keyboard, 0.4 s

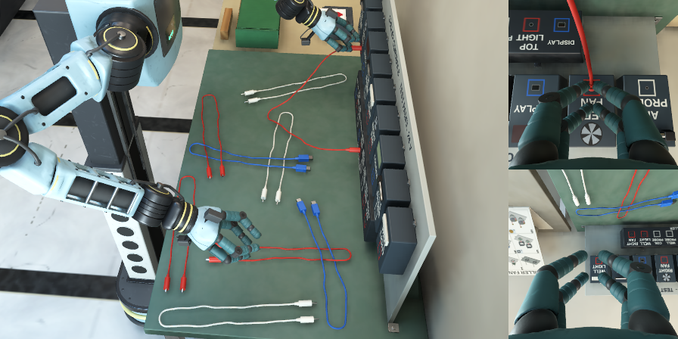R -14 886 548, 84 53 -7, 9 0 100, 14, tips 19 -15 131, 19 15 131, -19 15 131, -19 -15 131. L 286 892 1251, 85 53 -6, 8 -1 100, 2, tips 19 6 131, 19 -12 132, -19 -6 130, -19 6 130. Base. Camera 1112, 0 76 65, 100 0 0

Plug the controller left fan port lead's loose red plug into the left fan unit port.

L> w1 z11 thumb 0 12 2 index 0 -11 3 middle 0 -11 3 ring 0 12 3
